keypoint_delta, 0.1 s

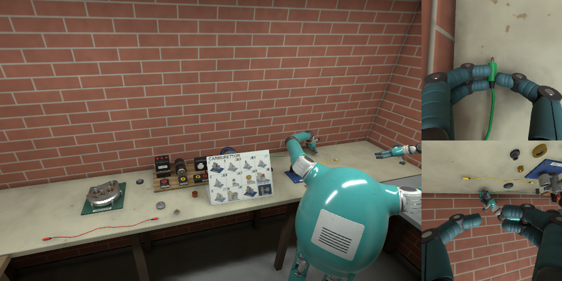R 1105 729 1220, -46 59 66, -84 -5 -54, 26, tips 0 -22 129, 12 21 130, -12 21 130. L 916 950 1648, 49 81 31, 19 25 -95, 5, tips 0 13 129, 12 -8 130, -12 -11 131. Base. Camera 971, 0 46 89, 100 -1 0

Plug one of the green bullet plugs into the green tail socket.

R500500500t500500500m500500500 L500486501499499504500501496t500497499i500500500m500504498 B500500500
